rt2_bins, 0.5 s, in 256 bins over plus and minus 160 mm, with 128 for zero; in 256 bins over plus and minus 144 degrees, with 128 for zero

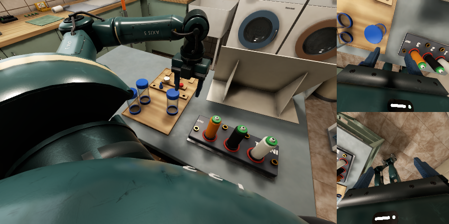R 327 -336 294, 1 -1 -100, -38 -92 1, 110. L 389 317 183, 0 0 -100, 40 -91 0, 68. Base. Head 50 49. Camera 80 59 521, 42 50 -76, 76 -65 0

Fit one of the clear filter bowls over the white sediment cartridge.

0 128 128 128 128 128 128 0 125 176 106 128 128 138 85 128 128 128 128 128
